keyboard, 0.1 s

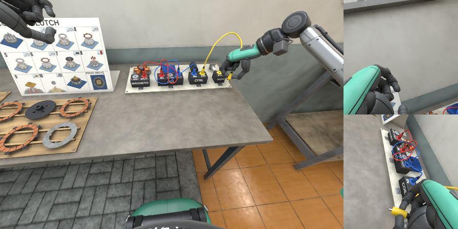R 242 293 439, 0 100 2, -86 -1 51, 2, tips 18 34 106, 18 57 108, 7 45 63, -10 42 56, -22 41 51. L -275 96 352, 45 66 60, 10 63 -77, 14, tips 17 -26 106, 17 -67 108, 7 -43 74, -10 -40 66, -21 -39 59. Base. Head -6 42. Camera 406, 1 77 63, 100 -2 0

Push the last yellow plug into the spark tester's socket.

R> d2 w9 i3 l2 x2
